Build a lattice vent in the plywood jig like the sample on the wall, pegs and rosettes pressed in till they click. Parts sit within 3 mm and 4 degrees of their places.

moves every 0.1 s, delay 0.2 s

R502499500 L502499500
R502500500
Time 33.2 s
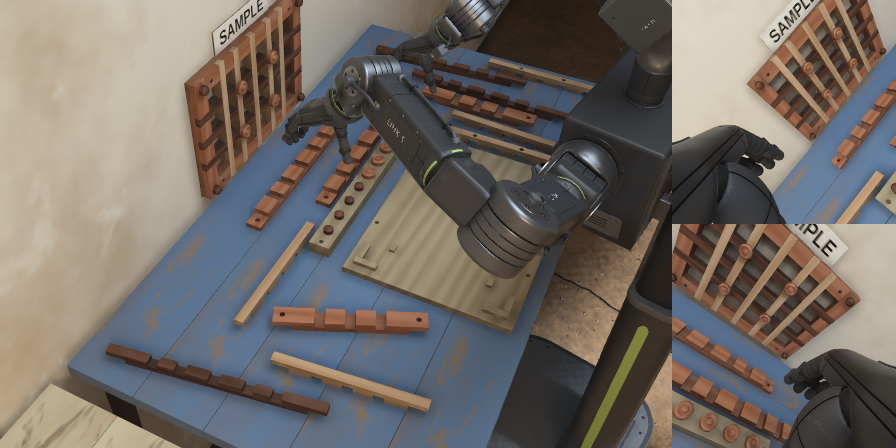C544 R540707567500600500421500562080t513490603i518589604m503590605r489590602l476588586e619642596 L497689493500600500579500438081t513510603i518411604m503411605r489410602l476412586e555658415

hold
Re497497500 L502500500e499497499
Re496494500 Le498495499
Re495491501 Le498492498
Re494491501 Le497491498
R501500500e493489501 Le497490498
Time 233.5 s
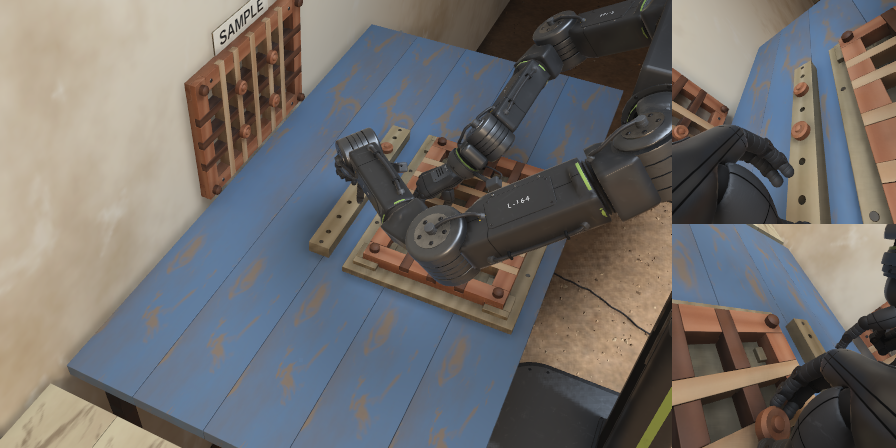C544 R550757522500600500401500487023t513519604i520555605m505555605r492535547l482535543e617696585 L515749533500600500506500400039t513486605i519435605m505435605r492466555l482467550e543694442

hold
hold
R501500500t500509498i499496499m500496499r500501499
Rt500503500i500499500m500499500r500501500
R502499500t500499500i500501500m500501500r500499500
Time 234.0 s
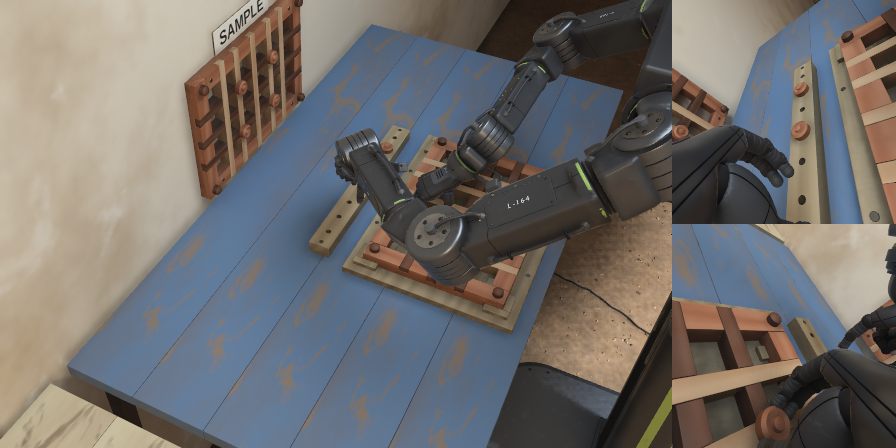C544 R550757522500600500401500487023t513519604i520555605m505555605r492535547l482535543e617697585 L515749533500600500506500400039t513486605i519435605m505435605r492466555l482467550e543694442

R502496500t500499500i500501500m500501500r500499500
R503488500t500498500i500502500m500502500
R505481500t500498500i500502500m500502500e497490507 L501499501500499500500
R514482502t500495500i500506500m500507500r500500501l500500501 L503499508500496500500
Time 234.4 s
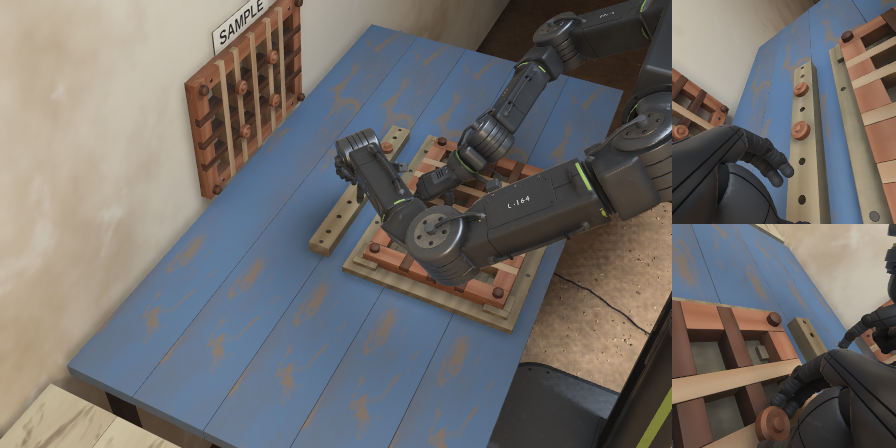C544 R551757522500600500401500487026t512518605i520557605m505557605r492535547l482535543e618697585 L515749533500600500506500400039t513486605i519435605m505435605r492466555l482467550e543694442

R523490503t500496500i500506500m500507500r500499503l501498502 L505499517500492500500
R522501503t500498500i500505500l500498504 L508499530500486500500
R514509502i500503500r500499505l500499503 L510499541500481500500
R505512501r500500504l500500502 L512499548501477500500
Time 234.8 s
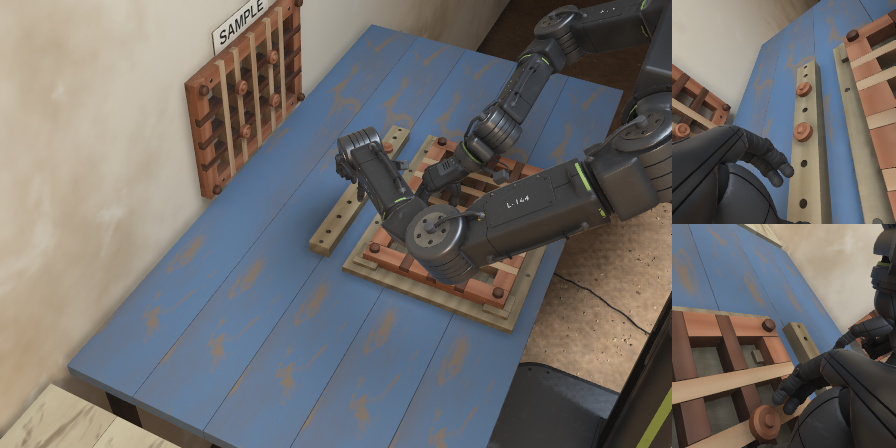C544 R555752523500600500401500487037t512513605i520563605m505563606r492534549l482534544e620694589 L515749536500600500511500401039t513486605i519435605m505435605r492466555l482467550e544694446

R501513500m500501500l500500501 L512500550501476501500
R501511499r500500503l500500501 L511504546501478501500
Rr500500502l500500501 L510509541500481501500
R502504500i500502501l501500501 L506515528500487501500
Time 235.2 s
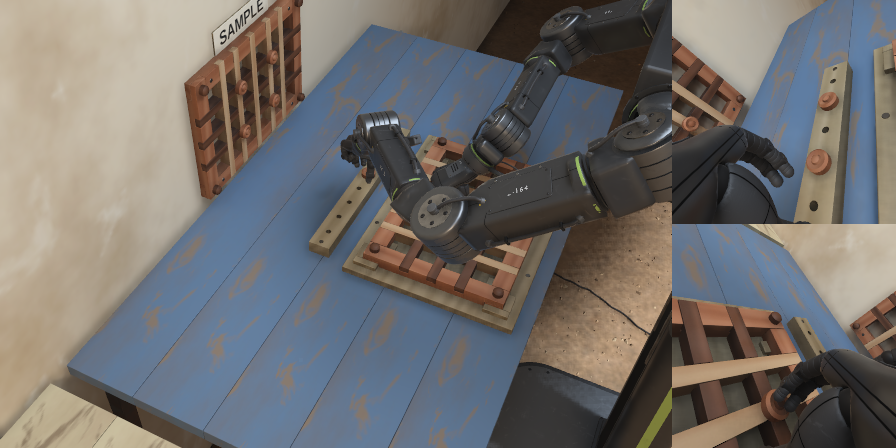C544 R557754523499600499401499486037t512513605i520564605m505564605r492534553l482533547e621696589 L518749549501600500533500405039t513486605i519435605m505435605r492466555l482467550e546696456

R501498500m501503501l501500501 L503517515500492501500
R501491500l500500501 L501513505
R502485500l500500502
R511482500 L501501499
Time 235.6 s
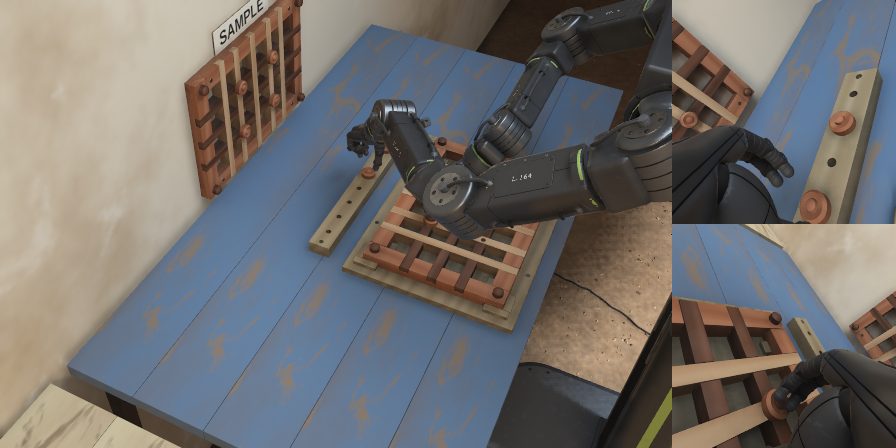C544 R557754523499600499401499486039t512513605i520565605m505565605r492534555l482533548e622696589 L521754561500600500549499413039t513486605i519435605m505435605r492466555l482467550e553698469

R522485502m500499500
R529491503i500499500e514495511
R529496503
R523499503
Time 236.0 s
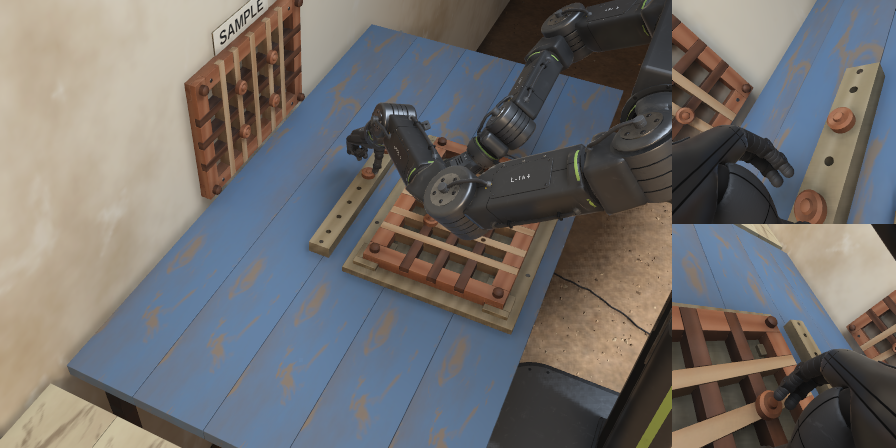C544 R560750524500600499401499487040t512514605i520566606m506566605r492534555l482533550e623694591 L521755561500600500550500413039t513486605i519435605m505435605r492466555l482467550e553698469

R517500502
R510500500
hold
hold
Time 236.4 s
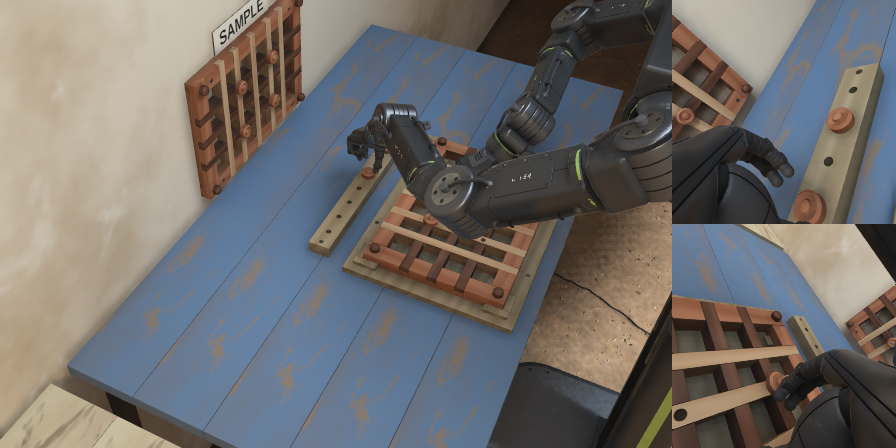C544 R568749525499600499401499487039t512513605i520565606m506565605r492534555l482533550e628694594 L521755561500600500550500413039t513486605i519435605m505435605r492466555l482467550e553698469

hold
hold
L501507499
L501513499
L501517499
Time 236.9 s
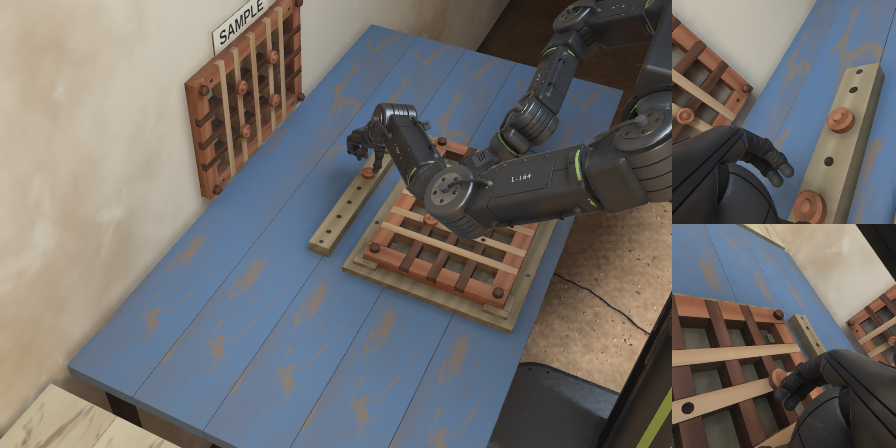C544 R569749525500600499401500487039t512513605i520565606m506565605r492534555l482533550e629694594 L521755561500600500550500413039t513486605i519435605m505435605r492466555l482467550e553698469

L501515499
L501510499
hold
hold
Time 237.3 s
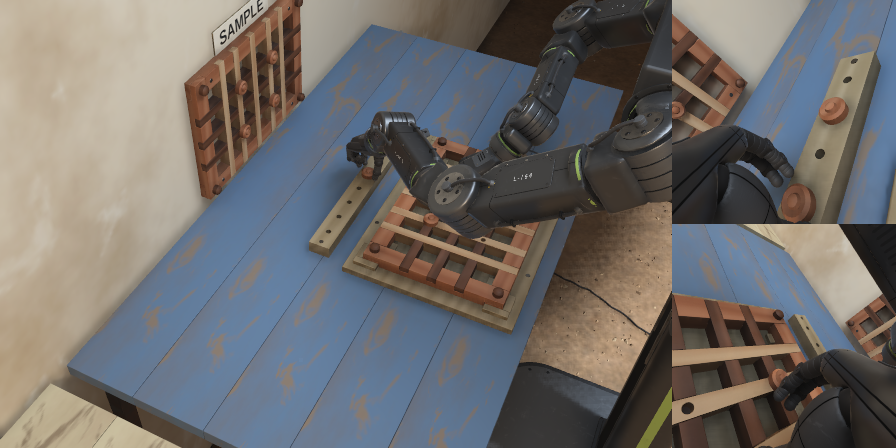C544 R569749525500600499401500487039t512513605i520565606m506565605r492534555l482533550e629694594 L521761561500600500550500413039t513486605i519435605m505435605r492466555l482467550e555699471

hold
Lt500497500i500502500m500502500
Lt500494500i500505500m500504500
Lm500504500
Lt500495500i500505500m500504500
Lt500495500i500505500m500504500
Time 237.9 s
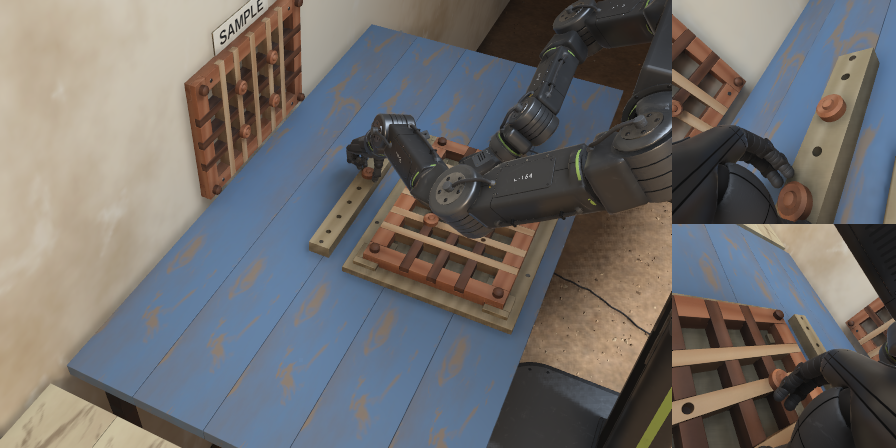C544 R569749525500600499401500487039t512513605i520565606m506565605r492534555l482533550e629694594 L521761561500600500550500413034t513484605i519438605m505438605r492466555l482467550e555699471

L500500499t500495499i500505500m500504500
Lt500494499i500505500m500504500
Lt500499500i501500500m500504501
Lt500498500i500501500m501500500
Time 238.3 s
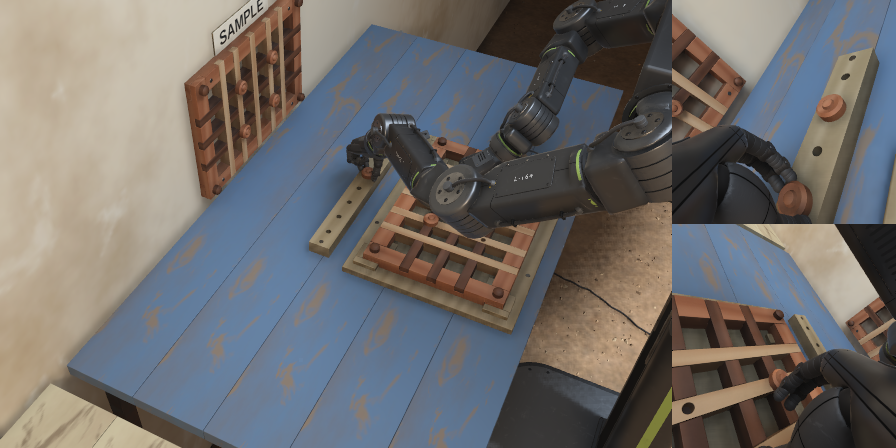C544 R569749525500600499401500487039t512513605i520565606m506565605r492534555l482533550e629694594 L521761561500600500550500413026t513481605i520443606m505442605r492466555l482467550e555699471

Lt500493499i500503499m500501499r500500499
Lt501488497i499506498m500503498r500500498l500500498
Lt501486496i499507498m500505498l501500498
L501499499r500500497
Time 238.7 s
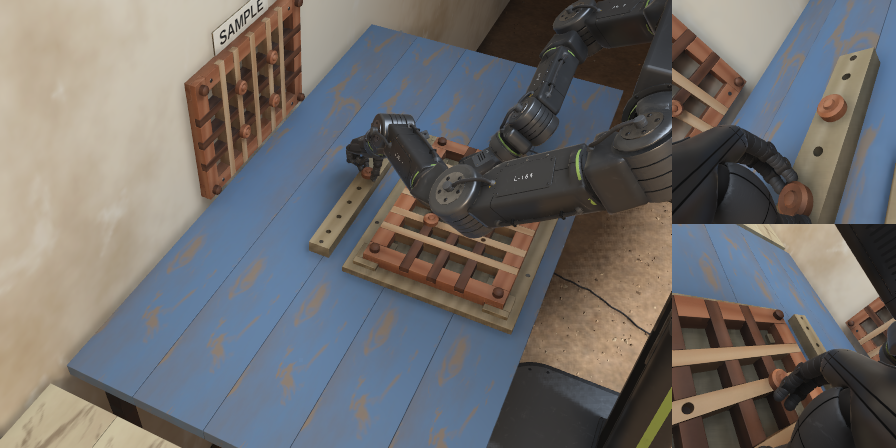C544 R569749525500600499401500487039t512513605i520565606m506565605r492534555l482533550e629694594 L521761561500600500550500413026t513481605i520443606m505443605r492466555l482467550e555699471

L501495499t501487497i499507498m500506498l501499498
R500499501 L501490499r500500498e495495498
R498499510 L501483499r500500498l500500498
R495499523 L502477497t501491498i499506499m500504499r500500498l500500498
